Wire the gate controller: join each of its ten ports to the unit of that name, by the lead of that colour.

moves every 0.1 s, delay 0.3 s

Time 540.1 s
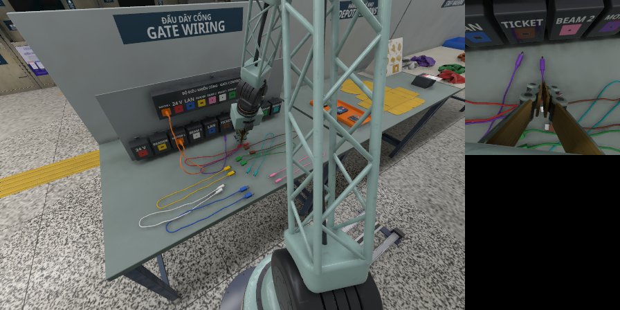C545 R511649431492594533596499526003e526464352 E471544

hold
R500500500
hold
hold
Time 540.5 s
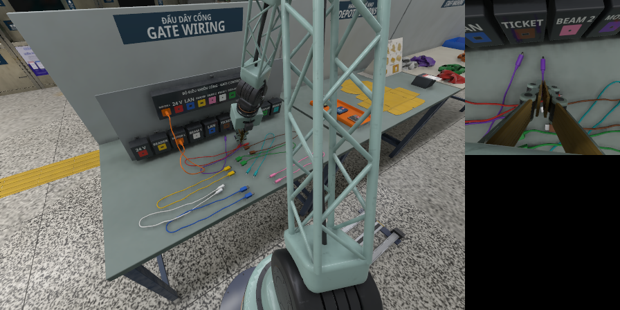C545 R511649431492594533596499526003e526464352 E471544

hold
hold
R500500500
hold
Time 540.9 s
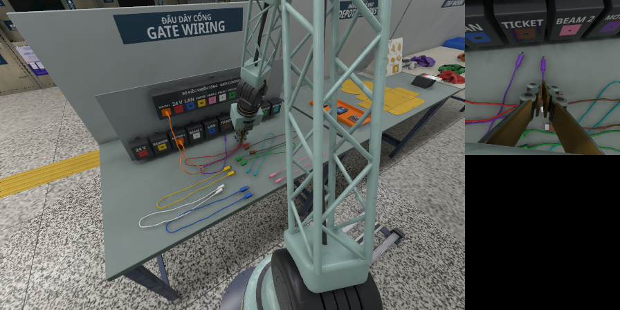C545 R511649431492594533596499526003e527463351 E471544

hold
hold
R500500500500500500513
hold
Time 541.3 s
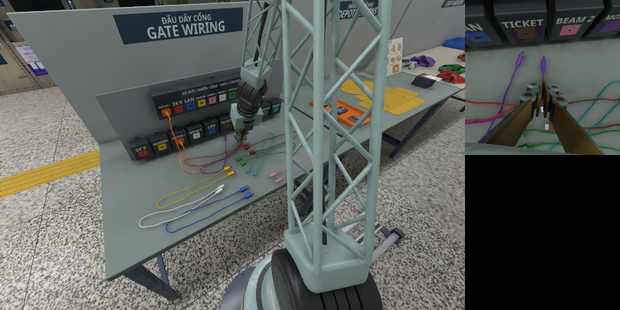C545 R511649431492594533596499526003e527463351 E471544

hold
hold
hold
hold
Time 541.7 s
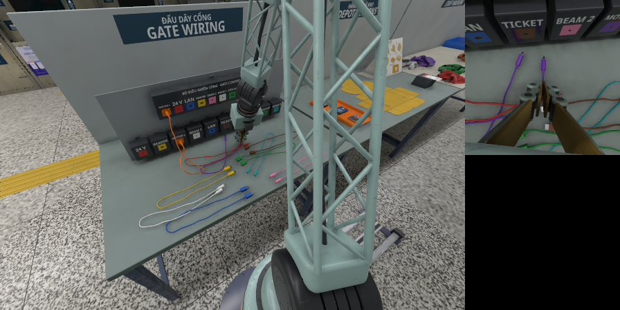C545 R511649431492594533596499526004e527463351 E471544

hold
R499497500
R498492500500500501500
R498489500
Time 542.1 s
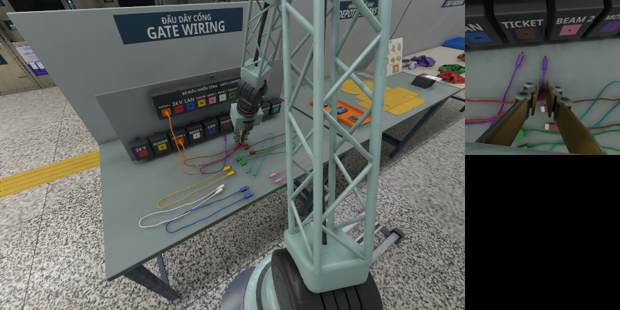C545 R511649431492594533596499526016e527463351 E471544

R500491500500501500500
R500494499500503500500
R501495500499505500500
R502496500499505499500
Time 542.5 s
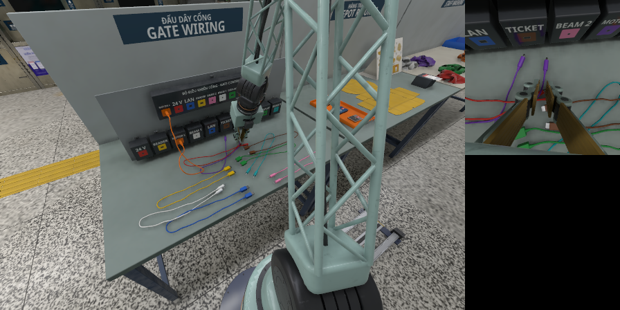C545 R511645431491594533596500526016e527462349 E471544

R502496500499504499500
R501496500499505499500
R503496500499505499500
R503496500499505499500
